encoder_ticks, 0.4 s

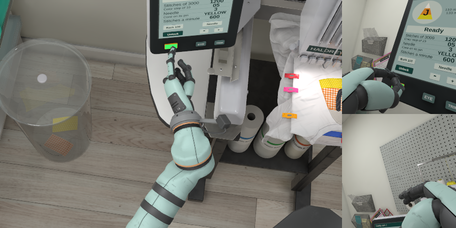R joints 15 125 52 132 -117 73 -62, 321 -159 1523, 68 65 -34, 74 -61 30, 81, tips 13 -10 103, 18 89 104, 3 90 105. L joints 44 23 -51 106 -2 -56 137, 523 -71 1125, 44 -82 -36, -88 -32 -35, 0, tips 28 -65 80, 24 -93 102, 5 -34 54. Torso joints 352. Camera 162 333 2210, 26 -26 -93, -61 -79 6
2217,3472,2641,3550,715,2873,1346,81,13,-10,103,18,89,104,3,90,105,2553,2310,1464,3252,2021,1408,3608,0,28,-65,80,24,-93,102,5,-34,54,352

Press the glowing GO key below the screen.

2215,3472,2639,3547,715,2871,1344,81,13,-10,103,18,89,104,3,90,105,2561,2293,1451,3185,1974,1460,3628,0,28,-65,80,24,-92,102,4,-34,54,351
